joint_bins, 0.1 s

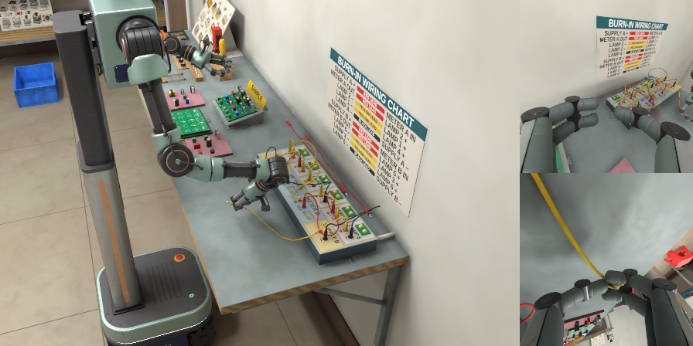R joints 1 24 77 48 -106 161, 312 -307 48, -40 43 -81, -90 -33 28, 0, tips 0 -7 129, 12 7 131, -12 1 128. L joints -32 21 139 48 -38 60, 423 147 323, 77 -54 -33, -57 -82 0, 18, tips 0 18 130, 12 -17 130, -12 -17 130. Torso joints 870. Base. Camera -89 -1645 1197, 27 76 -59, 94 -33 0

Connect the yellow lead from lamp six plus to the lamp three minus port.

127 130 133 131 126 131 0 128 128 128 128 128 128 128 128 128 128 128 128 128 128 128 37 128 128 128 128 128 128 128 128 128 128 128 128 128
